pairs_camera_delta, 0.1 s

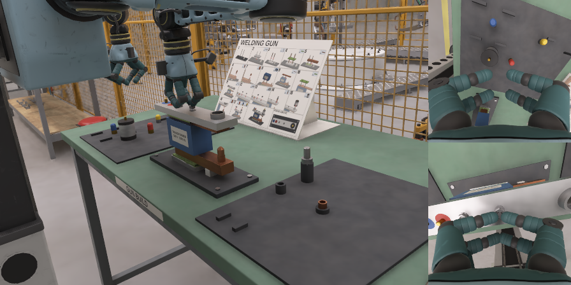R -69 -76 919, 9 94 33, 42 26 -87, 3, tips 19 -9 109, 19 10 109, -19 5 107, -19 -4 107. L -271 -176 1223, 9 94 34, 64 -31 70, 18, tips 19 17 109, 19 -17 109, -19 -16 109, -19 17 109. Base. Camera 381, -9 -94 -33

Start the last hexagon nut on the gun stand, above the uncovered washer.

R: position x=-1 y=-2 z=+11 rotation rx=+3.6 ry=+35.1 rz=+12.7 grip=-3 thumb thumb_x=+0 thumb_y=+12 thumb_z=-10 index index_x=+0 index_y=-19 index_z=-19 middle middle_x=+0 middle_y=-15 middle_z=-14 ring ring_x=+0 ring_y=+14 ring_z=-14 | L: position x=+1 y=+0 z=-1 grip=-1 thumb thumb_x=+0 thumb_y=+0 thumb_z=+0 index index_x=+0 index_y=+0 index_z=+0 middle middle_x=+0 middle_y=+1 middle_z=-1 ring ring_x=+0 ring_y=-1 ring_z=+0 | base forward=+0 left=+0 turn_left=+0.0
